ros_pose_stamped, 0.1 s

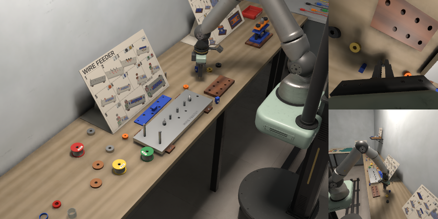R 505 22 37, 0 0 -100, -50 86 0, 9. Base. Camera -333 1532 1201, 44 -64 -63, -82 -57 0
pose: {position: {x: 0.5047, y: 0.0219, z: 0.0372}, orientation: {x: 0.261, y: -0.965, z: 0.000, w: 0.000}}
gripper: {position: 0.0088}
base: {forward: 0.0000, left: 0.0000, turn_left: 0.000}

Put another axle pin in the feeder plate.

pose: {position: {x: 0.4988, y: 0.0373, z: 0.0662}, orientation: {x: 0.261, y: -0.965, z: 0.000, w: 0.000}}
gripper: {position: 0.0000}
